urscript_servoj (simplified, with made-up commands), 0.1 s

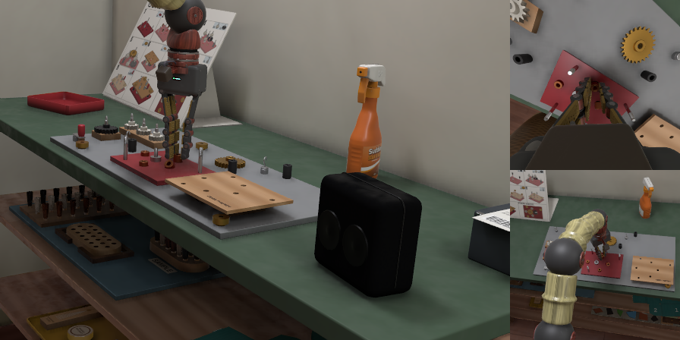R joints -7 18 26 85 0 51 -37, 633 78 52, -1 0 -100, 70 -71 -1, 16. Torso joints 294. Base. Camera 68 -1362 435, 44 86 -26, 89 -44 7
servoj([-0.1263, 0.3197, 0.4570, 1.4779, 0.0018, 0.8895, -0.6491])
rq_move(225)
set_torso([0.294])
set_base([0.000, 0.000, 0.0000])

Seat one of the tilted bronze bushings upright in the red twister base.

servoj([-0.1262, 0.3237, 0.4610, 1.4784, 0.0018, 0.8795, -0.6494])
rq_move(239)
set_base([0.000, 0.000, 0.0001])
